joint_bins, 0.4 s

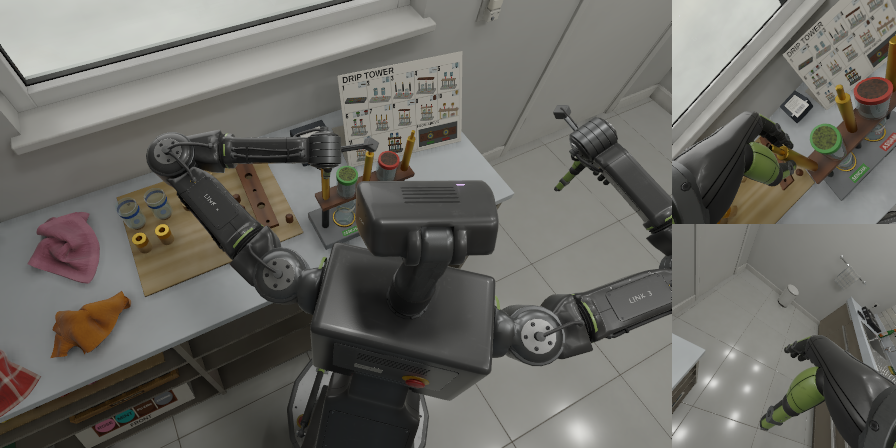R joints 113 61 -97 106 -113 104 -88, 489 -372 1134, -1 1 -100, 58 -82 -1, 96, tips 15 -12 123, 21 106 124, 4 106 125, -13 107 122, -28 104 102. L joints 110 60 -94 137 69 -97 98, 399 231 1095, 2 -2 -100, -91 -41 -1, 14, tips 15 -30 124, 24 -59 125, 6 -59 125, -10 -43 55, -22 -42 51. Torso joints 456. Base. Camera -262 68 1941, 51 10 -85, 23 -97 3

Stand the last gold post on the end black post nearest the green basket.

128 128 128 128 128 128 128 255 128 128 128 128 128 128 128 128 128 128 128 128 128 128 128 124 128 126 130 122 130 131 0 128 128 128 128 128 128 128 128 128 128 128 128 128 128 128 128 128 128 128
